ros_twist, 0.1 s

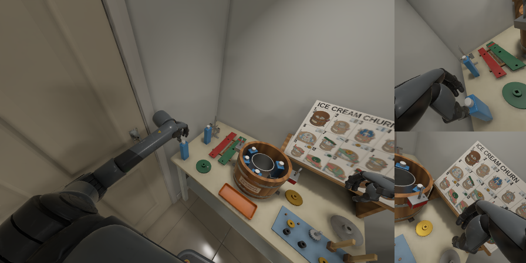R 536 -409 264, 0 0 -100, 100 0 0, 26, tips 16 25 123, 25 68 125, 6 68 125, -13 40 66. L 597 328 199, 1 0 -100, -100 9 -1, 34, tips 17 -21 124, 26 -72 125, 6 -72 125, -13 -40 67. Base. Camera 127 33 746, 68 29 -67, 39 -92 0

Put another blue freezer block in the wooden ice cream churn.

right_twist: {linear: {x: 0.004, y: -0.003, z: 0.001}, angular: {x: 0.00, y: 0.00, z: 0.00}}
right_gripper: {position: 0.026}
right_thumb: {thumb_x: 0.000, thumb_y: 0.000, thumb_z: 0.000}
right_index: {index_x: 0.000, index_y: 0.000, index_z: 0.000}
right_middle: {middle_x: 0.000, middle_y: 0.000, middle_z: 0.000}
right_ring: {ring_x: 0.000, ring_y: 0.000, ring_z: 0.000}
left_twist: {linear: {x: 0.000, y: 0.000, z: 0.000}, angular: {x: 0.00, y: 0.00, z: 0.00}}
left_gripper: {position: 0.034}
left_thumb: {thumb_x: 0.000, thumb_y: 0.000, thumb_z: 0.000}
left_index: {index_x: 0.000, index_y: 0.000, index_z: 0.000}
left_middle: {middle_x: 0.000, middle_y: 0.000, middle_z: 0.000}
left_ring: {ring_x: 0.000, ring_y: 0.000, ring_z: 0.000}
cmd_vel: {linear: {x: 0.000, y: 0.000}, angular: {z: 0.00}}
